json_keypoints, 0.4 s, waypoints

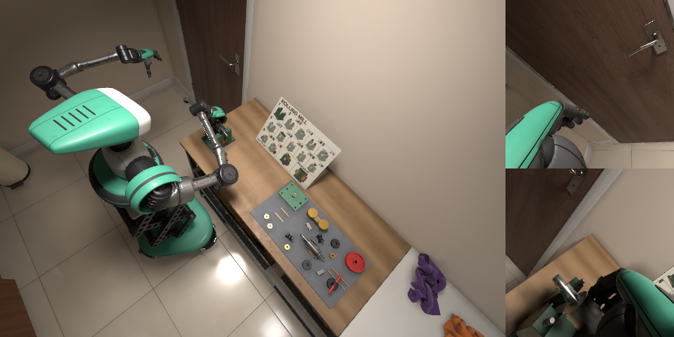R 472 56 148, -1 -6 -100, 98 20 -2, 36, tips 15 21 124, 21 74 125, 4 71 126, -12 68 122, -28 70 109. L 385 486 257, 18 11 -98, -85 -48 -21, 96, tips 15 12 123, 21 -106 124, 4 -106 125, -13 -107 122, -28 -104 102. Base. Camera 42 -647 1187, 35 31 -88, 76 -64 7
{"right": {"points": [473.8, 64.2, 268.1, 444.7, 50.8, 149.1, 500.0, 62.1, 147.7], "thumb": [15.3, 20.8, 124.3], "index": [20.6, 73.5, 125.3], "middle": [3.7, 71.0, 125.8], "ring": [-12.2, 68.1, 122.1], "little": [-27.7, 69.5, 109.1]}, "left": {"points": [363.5, 473.1, 374.3, 335.4, 458.2, 244.9, 434.1, 514.1, 268.9], "thumb": [15.1, 12.0, 123.1], "index": [21.1, -105.7, 124.2], "middle": [4.0, -106.2, 125.3], "ring": [-12.5, -106.9, 121.5], "little": [-28.1, -104.4, 102.2]}, "base": [0.0, 0.0, 0.000]}

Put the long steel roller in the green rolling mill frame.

{"right": {"points": [473.1, 60.6, 265.2, 451.3, 47.7, 146.0, 492.5, 56.1, 145.0], "thumb": [16.2, 50.1, 115.6], "index": [20.3, 57.3, 121.4], "middle": [4.7, 62.4, 122.5], "ring": [-11.6, 62.3, 120.3], "little": [-27.5, 70.1, 109.1]}, "left": {"points": [362.4, 472.0, 375.2, 334.5, 457.1, 245.7, 433.2, 513.0, 269.9]}}
